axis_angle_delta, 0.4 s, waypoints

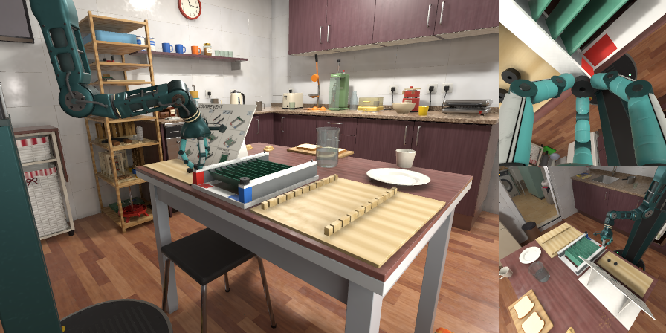R 393 -112 86, -1 0 -100, -93 -36 1, 23, tips 0 -20 152, 17 10 152, -17 10 152. Base. Camera -55 -935 322, 61 75 -26, 77 -64 -2

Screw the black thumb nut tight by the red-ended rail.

position: 0.0 0.0 0.1; rotation: -0.03 -0.06 -1.00 13.1; gripper: 2.8; thumb: 0.0 -0.2 0.0; index: 0.2 0.1 0.0; middle: -0.2 0.1 0.0
base: 0.0 0.0 0.0
